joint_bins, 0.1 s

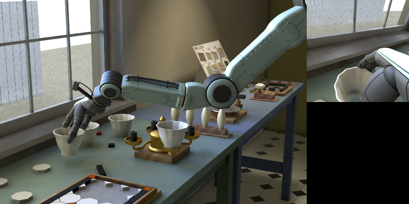R joints 4 39 61 -33 -67 91, 857 -145 904, 49 8 -87, 16 -99 0, 90, tips 19 6 148, 31 118 149, 8 112 150, -13 50 69. Torso joints 644. Base. Camera 712 1388 1377, -9 -97 -23, -100 10 0

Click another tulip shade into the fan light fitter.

128 128 128 128 127 128 167 128 128 128 128 128 128 128 128 128 128 128 128 128 128 128 128
